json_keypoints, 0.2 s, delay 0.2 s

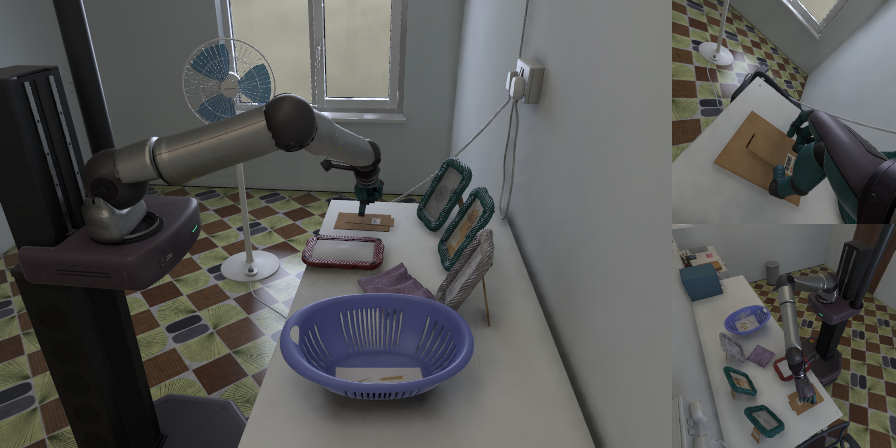R 490 450 34, 0 0 -100, 0 100 0, 30, tips 16 16 107, 16 78 108, 6 44 75, -10 40 66, -22 39 59. Camera 602 -779 617, -14 88 -45, 99 14 -2
{"arm": {"points": [490.2, 450.0, 153.8, 490.2, 424.8, 33.8, 490.1, 474.7, 33.7], "thumb": [16.2, 15.7, 106.9], "index": [16.3, 77.8, 108.0], "middle": [6.1, 43.6, 74.7], "ring": [-9.8, 40.0, 65.7], "little": [-21.6, 38.6, 59.4]}}

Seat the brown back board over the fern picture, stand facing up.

{"arm": {"points": [490.1, 449.3, 134.0, 490.3, 424.4, 14.0, 490.3, 473.9, 14.0], "thumb": [16.1, 16.0, 107.4], "index": [16.3, 77.8, 107.9], "middle": [6.6, 43.5, 73.9], "ring": [-9.3, 40.1, 65.9], "little": [-21.4, 38.6, 59.5]}}
